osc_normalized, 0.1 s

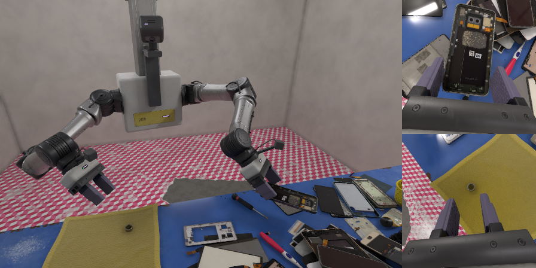R 618 -270 120, 45 55 -70, 78 -63 0, 36. L 758 204 103, 57 46 -68, 63 -77 1, 75. Base. Camera 1195 -228 538, -83 37 -41, 40 92 1

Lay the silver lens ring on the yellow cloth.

[0.000, 0.000, 0.000, 0.000, 0.000, 0.000, 0.24, 0.037, 0.039, -0.094, 0.011, -0.002, 0.073, -0.46, 0.000, 0.000, 0.000]
